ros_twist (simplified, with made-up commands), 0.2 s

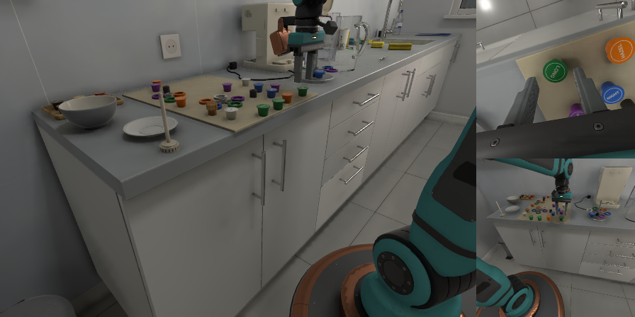R 460 -251 914, 0 0 -100, 17 99 0, 44. Camera 109 511 1085, 55 -69 -47, -79 -61 -3

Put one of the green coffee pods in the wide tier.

twist: {linear: {x: 0.000, y: -0.001, z: -0.062}, angular: {x: 0.00, y: 0.00, z: 0.00}}
gripper: {position: 0.044}
